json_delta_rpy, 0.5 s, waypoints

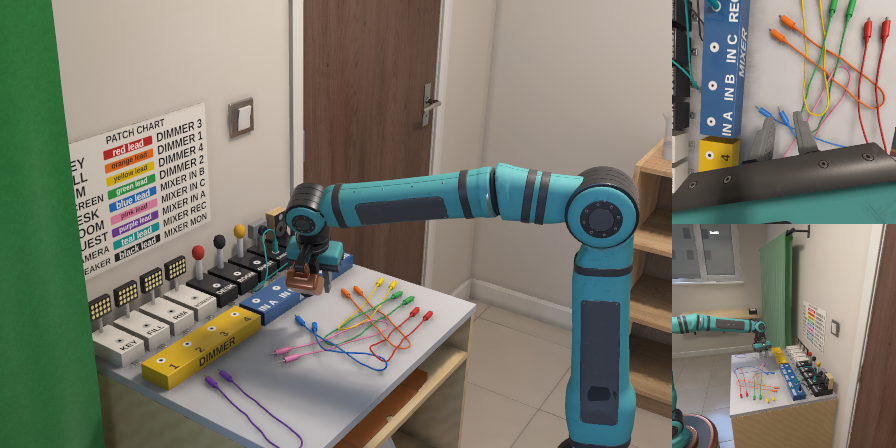R 579 325 115, 23 -26 -94, -75 -66 0, 26. Camera -710 1126 949, 76 -50 -41, -54 -84 2

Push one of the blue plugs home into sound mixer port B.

{"arm": {"position": {"x": 24.8, "y": 19.9, "z": -31.0}, "rotation": {"roll": -5.5, "pitch": -5.0, "yaw": 36.3}}}
